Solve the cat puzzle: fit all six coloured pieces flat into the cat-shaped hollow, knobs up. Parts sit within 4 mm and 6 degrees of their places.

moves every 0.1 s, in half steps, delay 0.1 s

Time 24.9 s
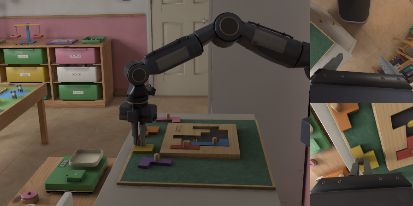C517 R489636581500600500592500460013e561549600 L611578472500600500556500417110e687501481

R516442501500510500500
R540440504500528500500
R567452510500548500500
R595470516500570500500
R611488516500582500500
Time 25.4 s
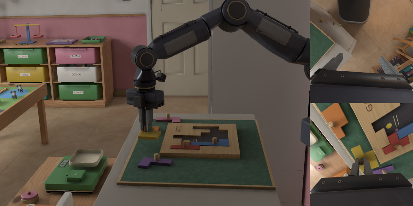C517 R503623583499600500573500431013e571531604 L611578472500600500556500417110e687501481

R621496516500590500500
R622500517499590497500
R625502516499592497500e568440513
R620504517498590499500
R611506516500584500500
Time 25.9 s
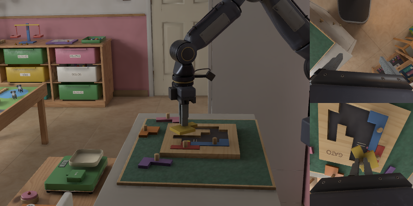C517 R534623587499600500497500400013e590513607 L611578472500600500556500417110e687501481

R598506513501572498500
R570506509499552497500
R539506506498530499500
R519506503500514500500
R508504503
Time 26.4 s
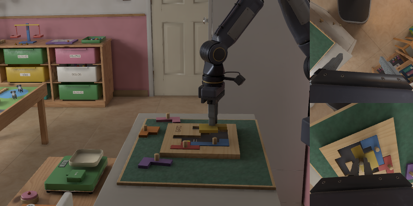C517 R550625590500600500457500410013e599507608 L611578472500600500556500417110e687501481

R502502501
R502502501
hold
hold
hold
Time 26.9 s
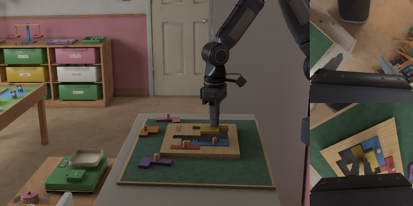C517 R550626590500600500457500410013e598508608 L611578472500600500556500417110e687501481

R501504498
R501510498
R500518500
R502524501
R502524501
R503522499
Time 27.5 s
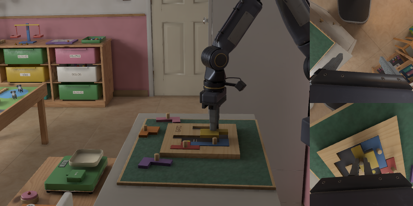C517 R550631590500600500457500410013e594510606 L611578472500600500556500417110e687501481

R501516498
R503512499
R503508499
R504504498
hold
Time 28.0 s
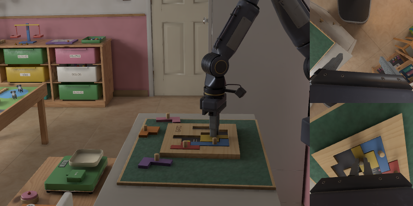C517 R550635589500600500457500410013e592511605 L611578472500600500556500417110e687501481

hold
hold
hold
R503500499500500500518
hold
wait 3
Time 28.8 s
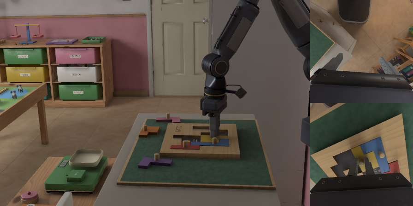C517 R550635589500600500457500410031e592511605 L611578472500600500556500417110e687501481

hold
R502494501
R502486501
R499472502
R493458503500498500500
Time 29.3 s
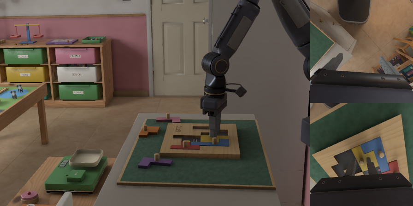C517 R550632589500600500457500410031e594510606 L611578472500600500556500417110e687501481

R476458511500492500500
R453472522500486500500
R432488532500482500500
R412496541500478500500
R403498544500474500500
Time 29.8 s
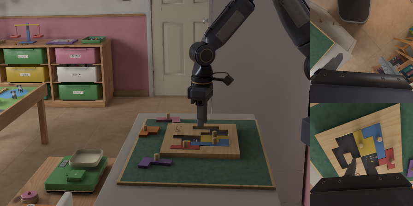C517 R535626596500600500470500405031e590513608 L611578472500600500556500417110e687501481

R401498546500474500500
R404498545499474502500
R404498545501474503500
R401498546501472503500
R404498543500474500500
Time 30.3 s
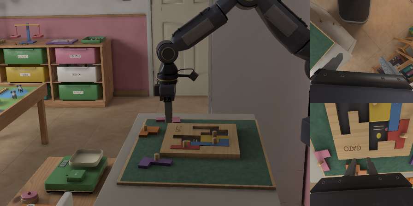C517 R508626608500600500495500400031e576527611 L611578472500600500556500417110e687501481

R419498538500478500500
R437498528501484503500
R463500517501490503500
R483504508
R495510504
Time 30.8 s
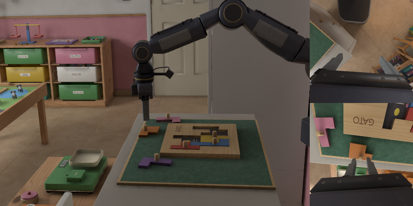C517 R493627615501600500508500400031e567540612 L611578472500600500556500417110e687501481

R500514500
R503510499
R503504499
hold
hold
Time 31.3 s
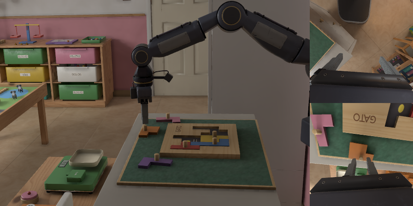C517 R493630615500600500508500400031e566542612 L611578472500600500556500417110e687501481

R503498499
R503502499
R503510499
R502520501
R502526501
R502526501500500500488
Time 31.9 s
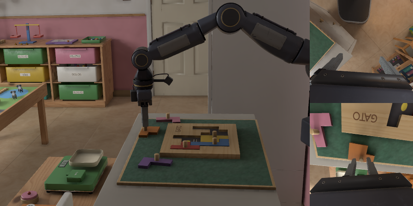C517 R493634615500600500508500400031e565544612 L611578472500600500556500417110e687501481

R503516499
R503508499
hold
hold
R503498499501500503482
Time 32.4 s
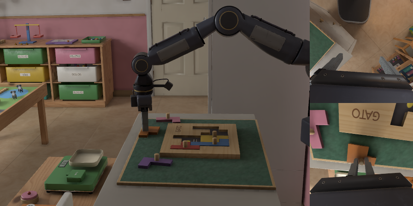C517 R493637615501600500508500400019e564545612 L611578472500600500556500417110e687501481

hold
hold
hold
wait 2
R503490499
R503480499
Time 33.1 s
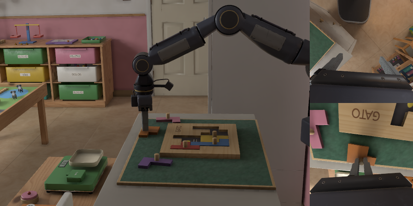C517 R493636615500600500508500400013e565544612 L611578472500600500556500417110e687501481

R504458498500504500500
R510442495500510500500
R524438485500528500500
R541450474500548500500
R554470464500566500500e535444487
